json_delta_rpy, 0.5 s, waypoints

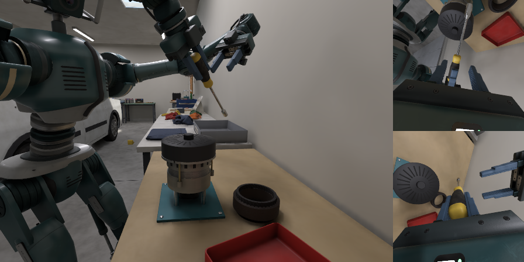R 476 16 386, 35 58 -74, 40 62 68, 29. L 521 89 404, -35 -61 -71, 87 -50 0, 52. Base. Camera 595 -518 327, -24 95 -19, 97 24 0

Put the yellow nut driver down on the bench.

{"right": {"position": {"x": 3.3, "y": 4.0, "z": -6.6}, "rotation": {"roll": 0.2, "pitch": 0.1, "yaw": -0.3}, "grip": 0.00}, "left": {"position": {"x": -3.7, "y": -6.6, "z": -4.8}, "rotation": {"roll": 0.2, "pitch": -0.2, "yaw": -0.2}}}
